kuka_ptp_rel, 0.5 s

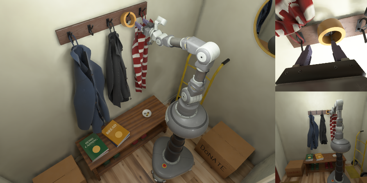R joints 63 -8 21 119 0 -29 3, 437 -352 1177, 74 -66 12, 67 74 1, 61. Torso joints 357. Camera 305 847 1839, 7 -65 -76, -99 -14 2

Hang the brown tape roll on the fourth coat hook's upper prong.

PTP_REL {A1 0.36, A2 -8.21, A3 -1.64, A4 7.52, A5 -4.90, A6 -0.11, A7 6.80}
GRIP(94.0)
